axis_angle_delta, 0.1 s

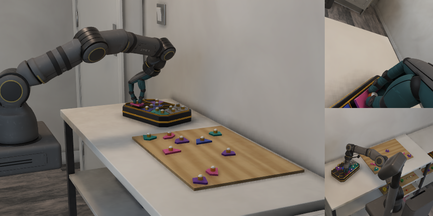R 509 171 69, 0 0 -100, -59 80 0, 6, tips 13 30 105, 18 47 106, 3 48 105. Base. Camera -118 -1612 513, 36 90 -24, 93 -38 -1

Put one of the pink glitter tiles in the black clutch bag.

position: 0.1 0.0 -1.0; rotation: 0.28 -0.22 -0.93 0.2; gripper: 0.0; thumb: 0.1 0.9 -0.3; index: -0.1 -0.6 -0.2; middle: 0.0 -0.3 -0.1
base: 0.0 0.0 0.0
